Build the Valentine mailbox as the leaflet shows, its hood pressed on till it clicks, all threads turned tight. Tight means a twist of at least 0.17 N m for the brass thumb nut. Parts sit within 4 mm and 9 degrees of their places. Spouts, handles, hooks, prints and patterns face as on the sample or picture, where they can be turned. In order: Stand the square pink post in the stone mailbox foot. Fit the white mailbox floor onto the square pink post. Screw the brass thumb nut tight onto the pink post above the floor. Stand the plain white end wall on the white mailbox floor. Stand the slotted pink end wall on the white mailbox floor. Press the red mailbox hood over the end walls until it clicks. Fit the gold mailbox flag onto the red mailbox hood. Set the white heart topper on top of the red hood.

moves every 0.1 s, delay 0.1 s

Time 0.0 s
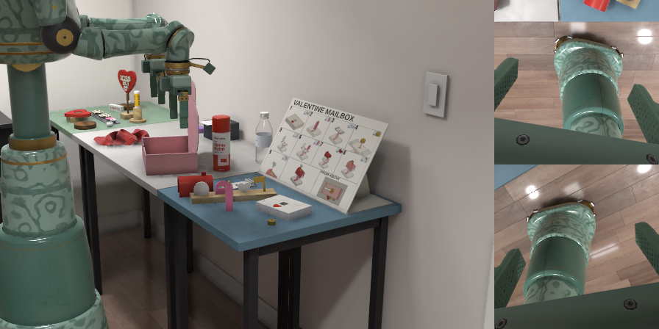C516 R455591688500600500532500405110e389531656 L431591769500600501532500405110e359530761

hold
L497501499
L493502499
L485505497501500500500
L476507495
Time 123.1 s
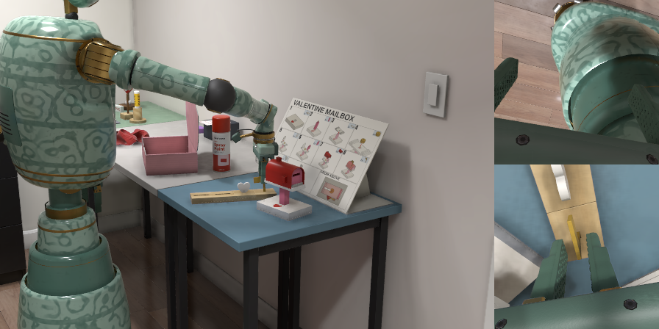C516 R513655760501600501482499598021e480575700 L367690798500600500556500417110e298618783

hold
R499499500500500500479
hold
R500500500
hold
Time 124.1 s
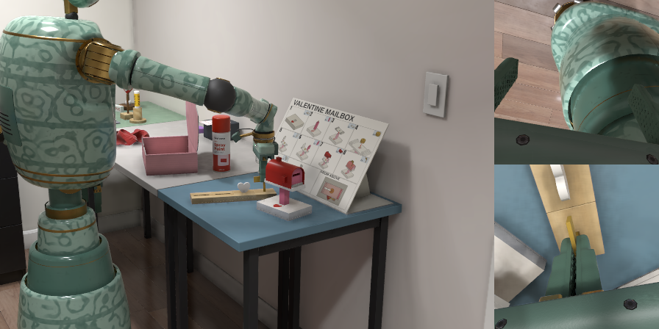C516 R513654760501600501482499598003e480575700 L367690798500600500556500417110e298618783

R500474499
R501464497500502500500e504478492
R501456494500504500500
R503452488499508501500
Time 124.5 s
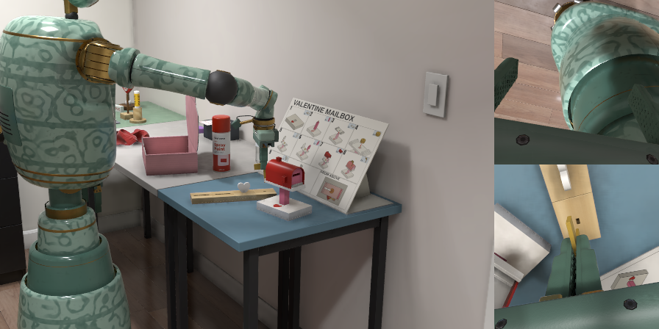C516 R514639759502600501485499599003e482566695 L367690798500600500556500417110e298618783

R505453482499512502500
R507457477500516502500
R508462472500520502500
R509468468500522502500
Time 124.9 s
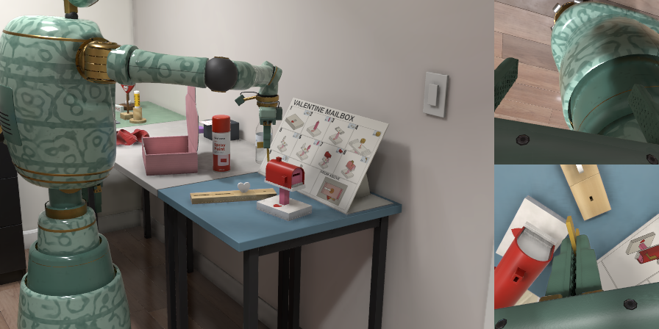C516 R516621750500600501507499600003e481557687 L367690798500600500556500417110e298618783

R510474465500524502500
R511481464500525502500
R512486463500526502500
R512493462500527501500
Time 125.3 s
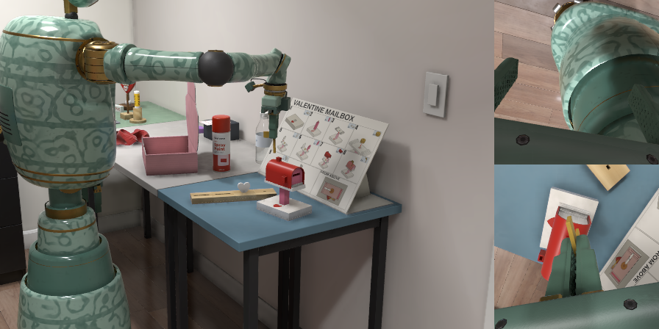C516 R521612735498600503542498591003e479553676 L367690798500600500556500417110e298618783

R511500462500527501500
R511509464500525501500
R510517469501522501500
R507523478501515501500
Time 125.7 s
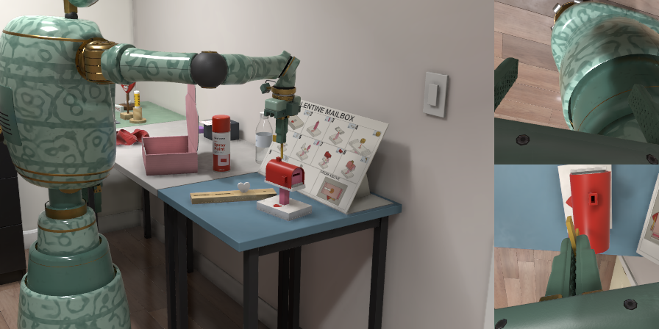C516 R525614722498600504569499573003e476553670 L367690798500600500556500417110e298618783

R504524488500509500500e498505496
R501519495e500502500
R500511499
R499504500500500500500
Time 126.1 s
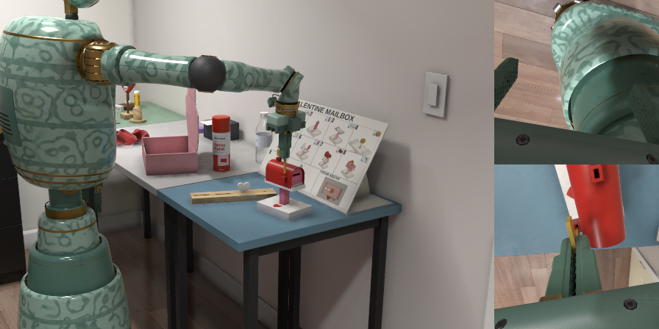C516 R527623717498600505577499564003e475555667 L367690798500600500556500417110e298618783

hold
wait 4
R500499501
hold
hold
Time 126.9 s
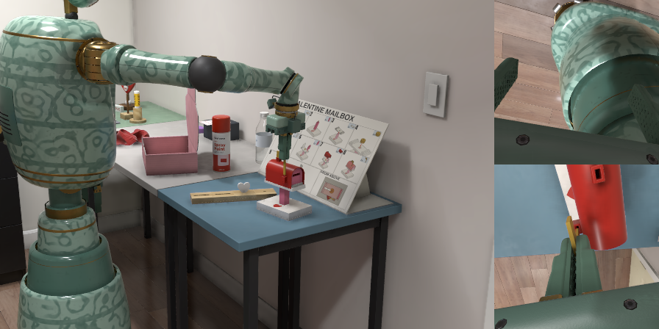C516 R527624717498600505577499564003e475556668 L367690798500600500556501417110e298618783

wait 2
R499500500500499501500
R499502500
R500503500
R500503500
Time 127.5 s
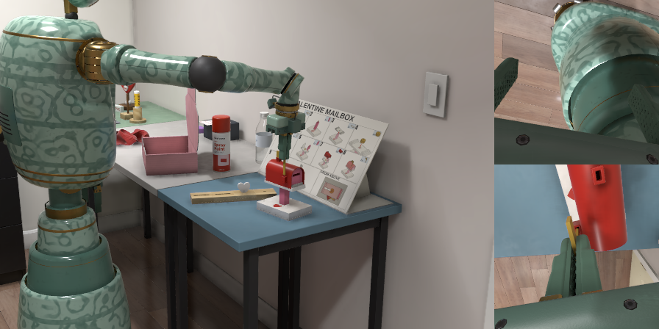C516 R527624718497600505576500565003e475556668 L367690798500600500556500417110e298618783

R500504500
R500505500
R500505499
R499505500
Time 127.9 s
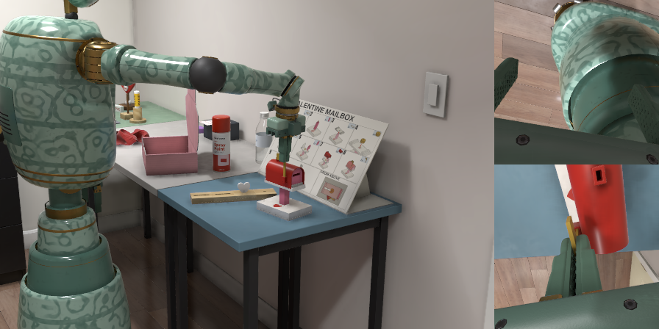C516 R527626717497600505576500565003e475556668 L367690798500600500556500417110e298618783

R499505500
R500505500
R500505500
R500505500
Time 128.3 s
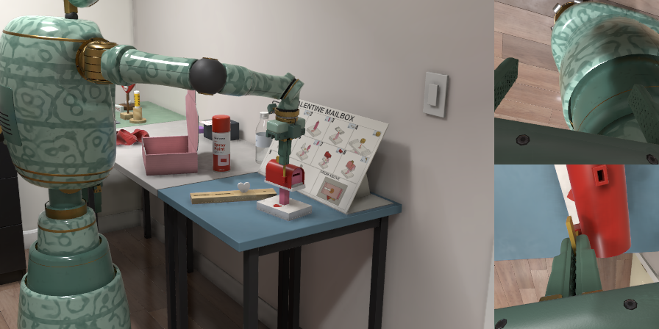C516 R527628717497600505576500565003e475557669 L367690798500600500556500417110e298618783

R500504500
R500503500
R499503500
hold
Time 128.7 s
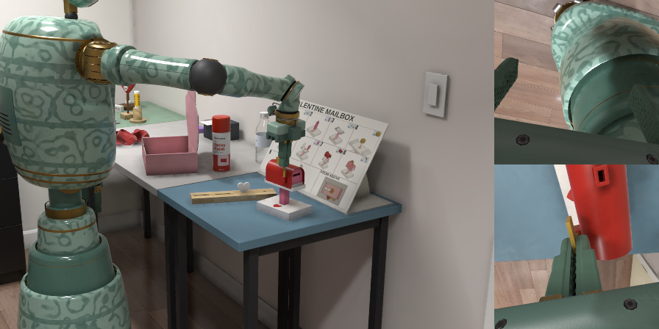C516 R527629717497600504576500565003e475558669 L367690798500600500556500417110e298618783

hold
hold
hold
hold
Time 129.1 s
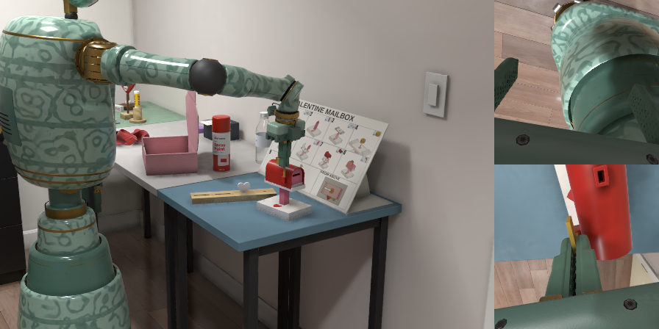C516 R527629717497600504576500565003e475558669 L367690798500600500556500417110e298618783

R500501501
R500500501501500500514
hold
R500500500500500500500
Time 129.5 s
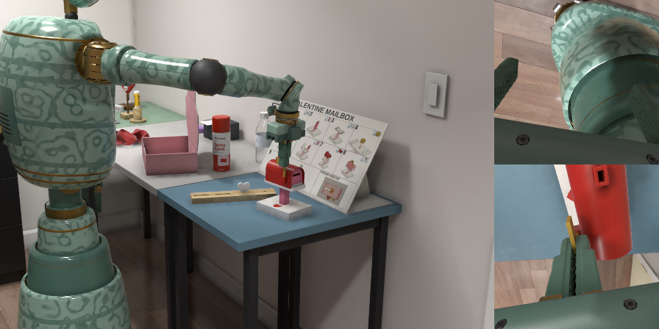C516 R527629718497600505576499565017e475558669 L367690798500600500556501417110e298618783

hold
hold
hold
R499495500
R499489500
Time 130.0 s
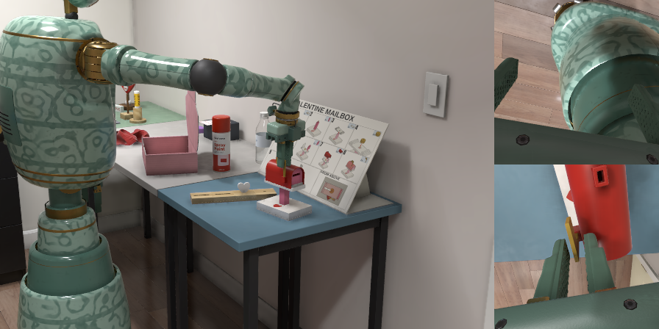C516 R527629717497600505576500565017e475558669 L367690798500600500556500417110e298618783

R500483500
R499478501
R495477505500496500500
R491479512500490500500
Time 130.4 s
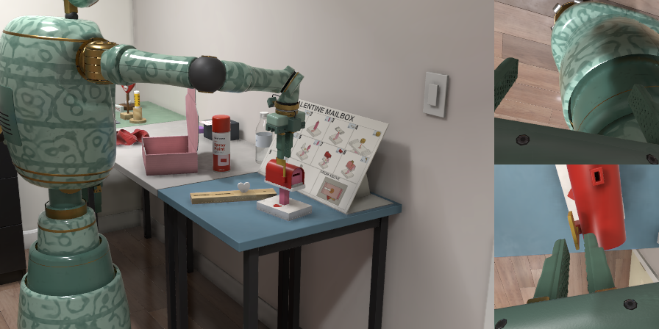C516 R526622718497600505576499565017e475556668 L367690798500600500556501417110e298618783

R485485521499484500500
R480491528499479499509
R477497532499476499500
R476502533499475499500
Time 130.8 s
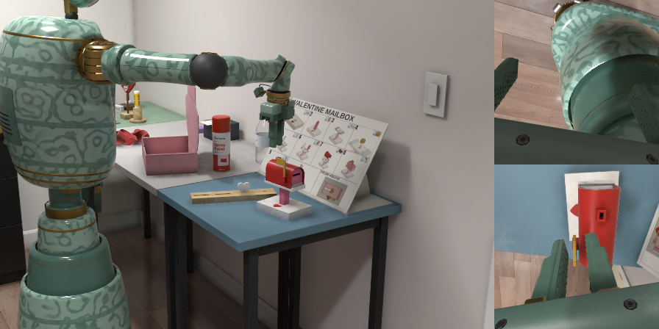C516 R520616727497600503557499582026e476554669 L367690798500600500556501417110e298618783

R477507533499476499500e507500516
R477511533500476499500
R477515532500476499500
R478520531500476499500
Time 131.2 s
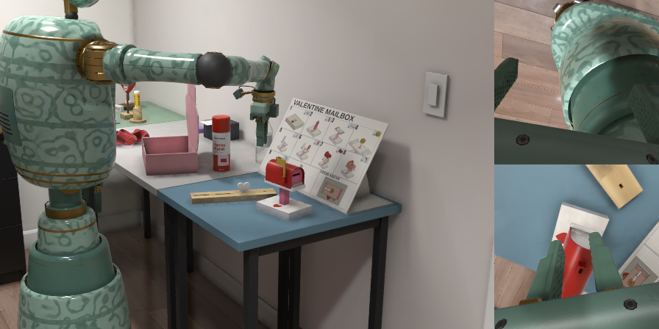C516 R510620741498600501525500597026e478554676 L367690798500600500556501417110e298618783

R480525529500478498500
R481530528501480498500
R483535523501483499500
R486539519500486499500
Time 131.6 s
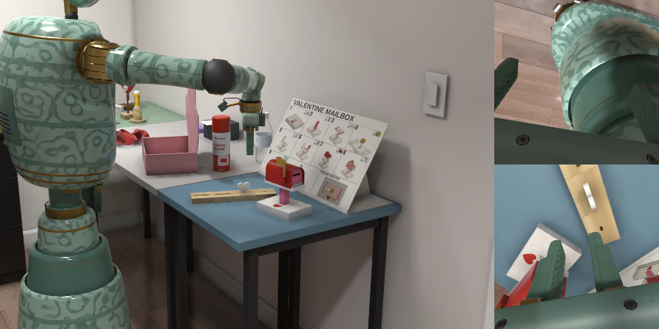C516 R502631753500600500494500600026e481560684 L367690798500600500556500417110e298618783

R491538512500491499500
R495534507501495500500
R498524503501498500500
R499515501
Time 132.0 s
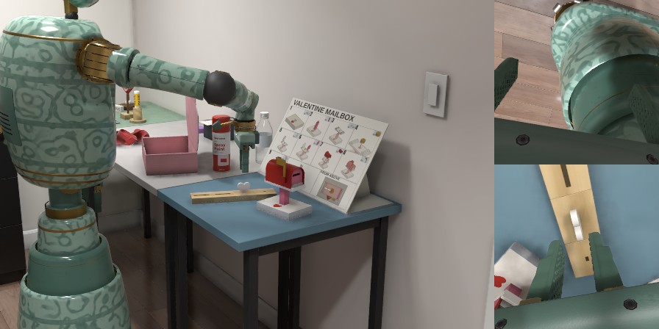C516 R498647757500600500482500598026e481569690 L367690798500600500556500417110e298618783

hold
hold
R500499500
hold
R500500500
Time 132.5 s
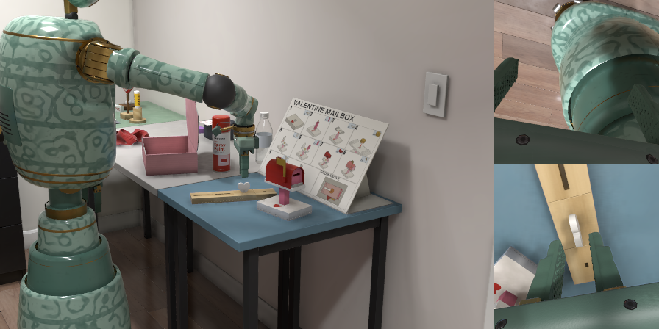C516 R498649758501600500482500598026e481571691 L367690798500600500556500417110e298618783

R500503500
R500507500
R500514499500499500500
R500519499e499507505
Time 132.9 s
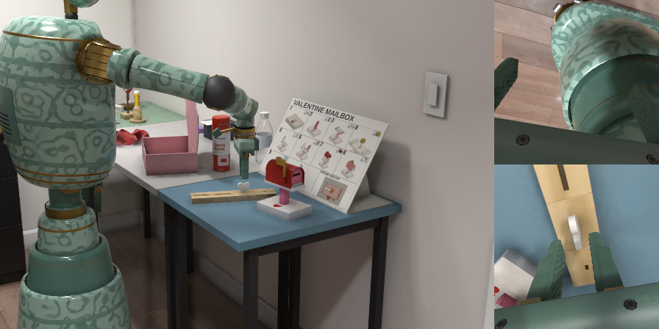C516 R498651758501600500482500598026e480571691 L367690798500600500556500417110e298618783

R500519499
R500515500
R500510500
R500505500
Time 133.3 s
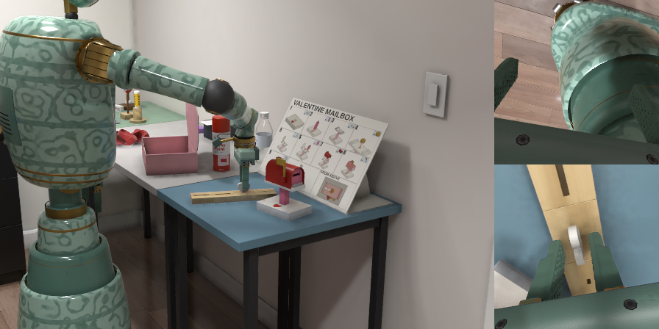C516 R498659757501600500481500598026e480575693 L367690798500600500556500417110e298618783

R500502500
hold
hold
R499500500500500500475
hold
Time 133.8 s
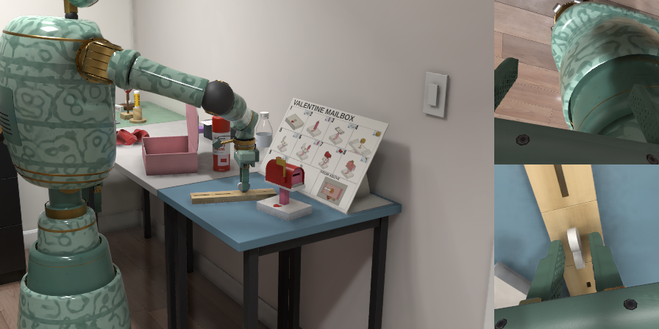C516 R498660758501600500481500598026e480575694 L367690798500600500556500417110e298618783

hold
hold
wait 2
R500495500
R500489500
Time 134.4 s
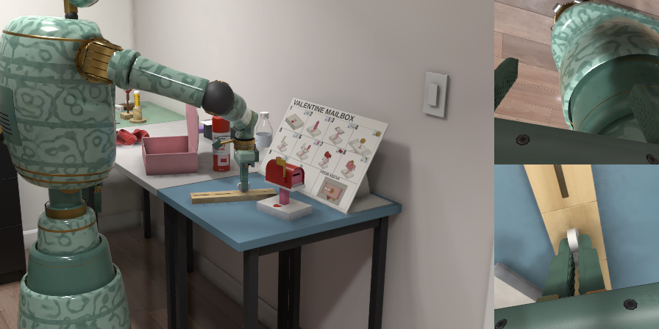C516 R498660758501600500481500598006e480575694 L367690798500600500556500417110e298618783

R500478499
R501468499499501500500
R503459497499504500500
R506453494500508500500
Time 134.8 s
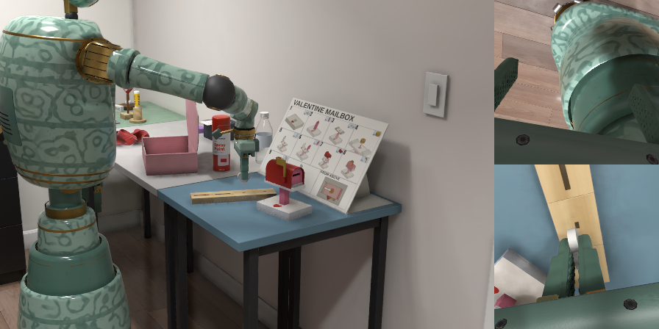C516 R499649757501600500482500598006e480571692 L367690798500600500556500417110e298618783

R510452490500512501500
R513454487500516501500
R516459484500520501500
R519463481500523500500
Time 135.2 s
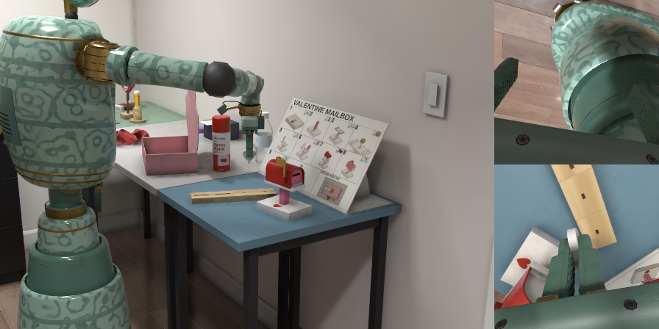C516 R503630753501600501502499600006e481562686 L367690798500600500556500417110e298618783

R521470479499525500500
R523474478499527500500e497483489
R524480477500528500500e497486490
R524485477500529500500
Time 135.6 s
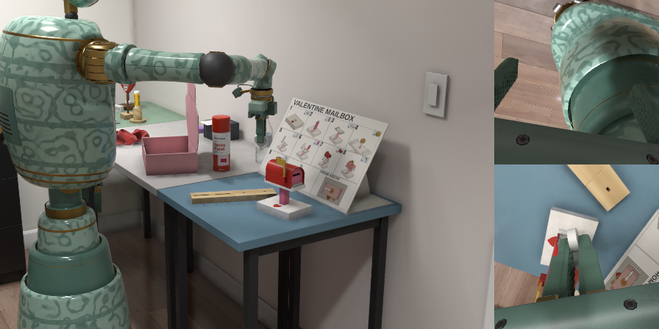C516 R512618744501600500538499592006e480554680 L367690798500600500556500417110e298618783

R523492477500529500500
R522499479500526500500
R517507483500520500500
R511512489499513499500
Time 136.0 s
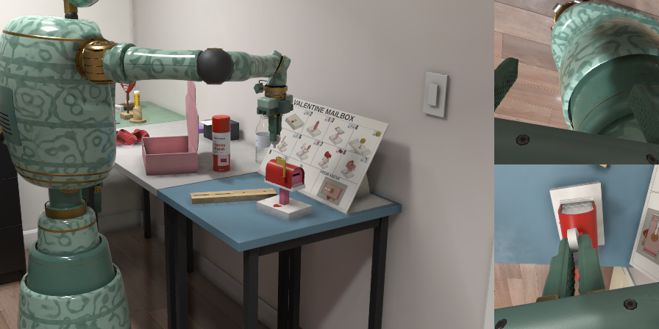C516 R522615735500600501571499571006e479552677 L367690798500600500556500417110e298618783

R505511495499506499500
R501508499500502500500
hold
hold
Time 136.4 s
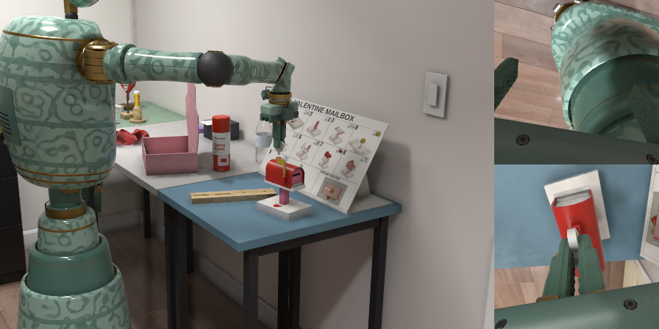C516 R524620733501600500577499564006e479554677 L367690798500600500556500417110e298618783

R500500500
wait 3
R499501500500500499500
R499502500
R500503499
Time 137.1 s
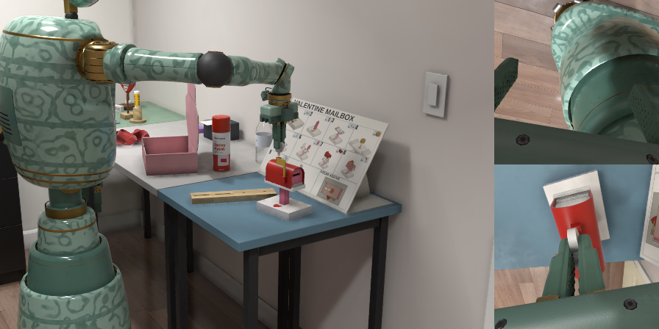C516 R524620733502600500577499564006e479554677 L367690798500600500556500417110e298618783

R500503500
R500503500
R500504500
R500504500
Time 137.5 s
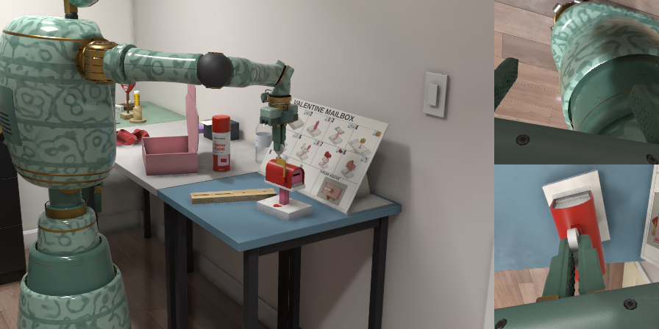C516 R524622733502600500576499564006e479555677 L367690798500600500556500417110e298618783

R499504500
R499504500
R500504500
R500503500
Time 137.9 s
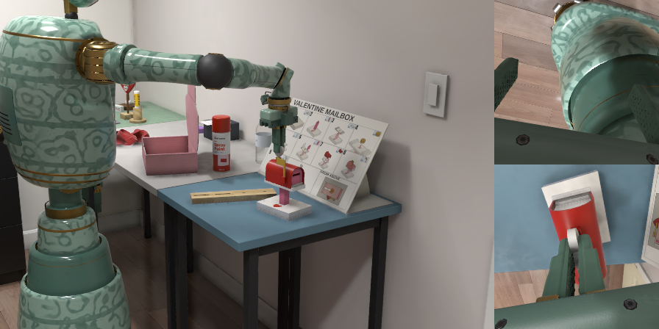C516 R524623733502600500576499564006e479555677 L367690798500600500556500417110e298618783

hold
hold
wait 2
R500500499500500500514
hold
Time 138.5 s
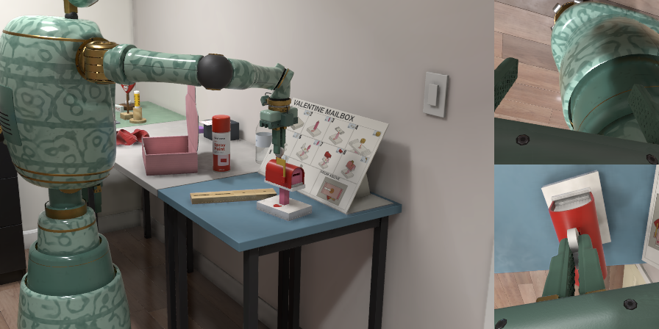C516 R524624733502600500576499564012e479556677 L367690798500600500556500417110e298618783

hold
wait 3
R499494501
R499488501
R500480500
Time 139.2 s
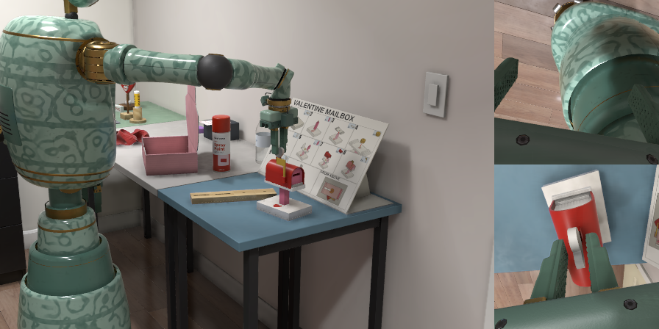C516 R524623733502600500576499564020e479555677 L367690798500600500556501417110e298618783

R499475499
R493467500
R485463501500500500540
R476468502
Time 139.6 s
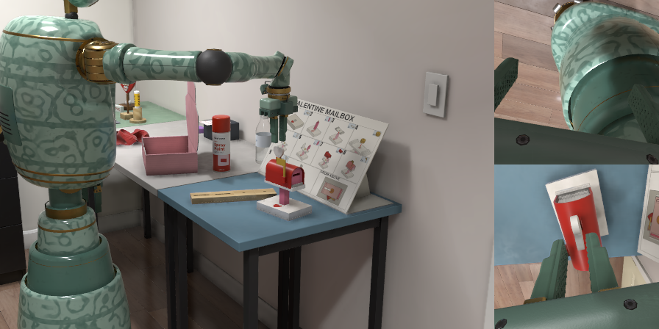C516 R523613733502600500577498564020e478552675 L367690798500600500556501417110e298618783

R472478502e494487488
R476491502
R485500501
R493503501
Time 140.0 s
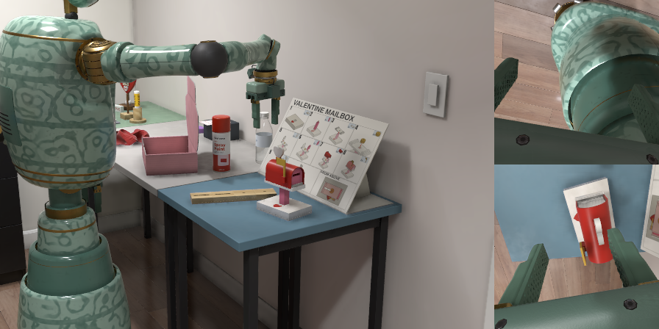C516 R513603734502600501577498564060e476547671 L367690798500600500556500417110e298618783

hold
hold
hold
hold
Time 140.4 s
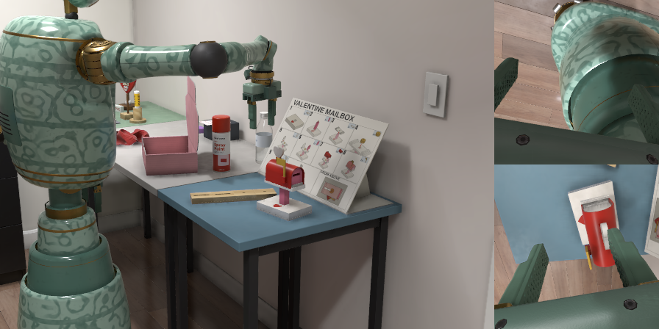C516 R511604734502600500577498564060e476547670 L367690798500600500556500417110e298618783

hold
hold
hold
hold
